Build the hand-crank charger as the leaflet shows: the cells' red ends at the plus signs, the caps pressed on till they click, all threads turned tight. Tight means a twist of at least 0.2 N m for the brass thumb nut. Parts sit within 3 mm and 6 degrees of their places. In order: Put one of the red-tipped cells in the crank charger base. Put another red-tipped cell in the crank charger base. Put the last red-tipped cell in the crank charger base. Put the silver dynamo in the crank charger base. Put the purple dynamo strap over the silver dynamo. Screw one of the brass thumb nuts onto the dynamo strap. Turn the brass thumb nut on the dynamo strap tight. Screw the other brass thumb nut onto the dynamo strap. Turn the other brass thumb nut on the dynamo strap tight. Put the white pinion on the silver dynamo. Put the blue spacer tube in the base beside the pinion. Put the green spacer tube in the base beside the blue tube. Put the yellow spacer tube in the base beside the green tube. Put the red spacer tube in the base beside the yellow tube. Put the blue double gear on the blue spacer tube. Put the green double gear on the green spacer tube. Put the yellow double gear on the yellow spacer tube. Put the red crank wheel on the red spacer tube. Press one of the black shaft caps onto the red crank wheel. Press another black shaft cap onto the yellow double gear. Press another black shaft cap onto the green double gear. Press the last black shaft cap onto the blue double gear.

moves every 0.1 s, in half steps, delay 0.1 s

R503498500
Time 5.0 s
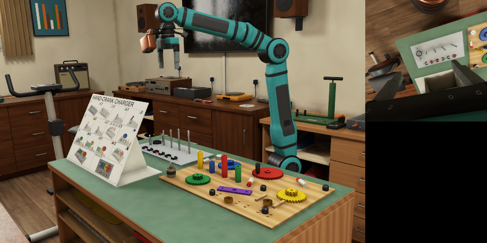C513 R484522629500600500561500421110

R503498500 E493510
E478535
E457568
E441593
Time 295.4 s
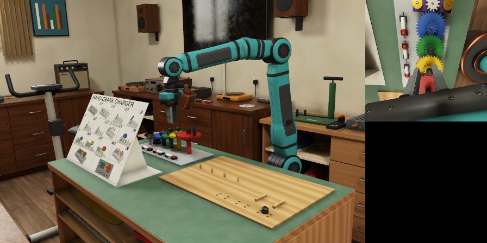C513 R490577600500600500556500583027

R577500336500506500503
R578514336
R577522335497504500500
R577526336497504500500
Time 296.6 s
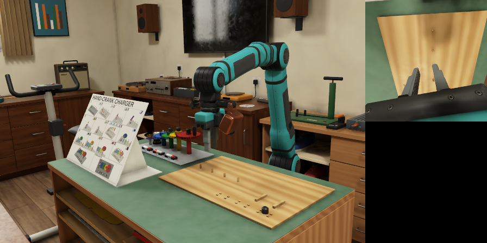C513 R526586520500600501563500577030

R575530337
R576530338499506498500
R574528337
R573528340500506500500
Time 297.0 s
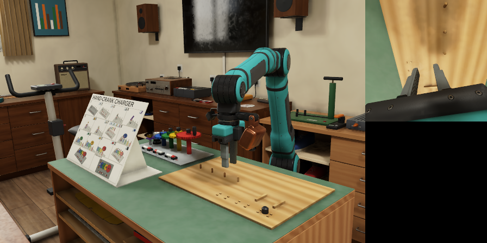C513 R538591493500600500566500575033

R573528343
R565526357497506500500
R557524378
R539526413
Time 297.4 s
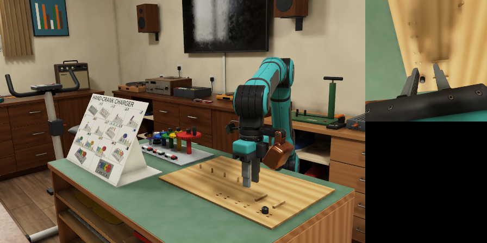C513 R550596467500600501568500574033

R525528447
R511522476
hold
hold
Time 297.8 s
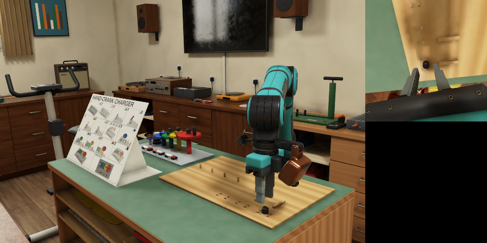C513 R554601458500600500568500573033

R500496503500500500500
hold
R500496503
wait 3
R500496506
hold
hold
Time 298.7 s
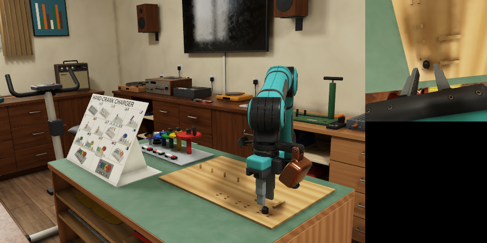C513 R554601458500600500568500573033

hold
R500496503
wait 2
R500512503
R501530501
R501540501
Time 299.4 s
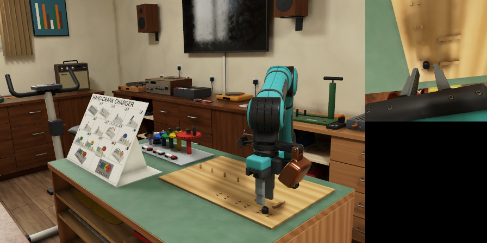C513 R554603458500600500568500573033

R501538501
R500522503
hold
hold
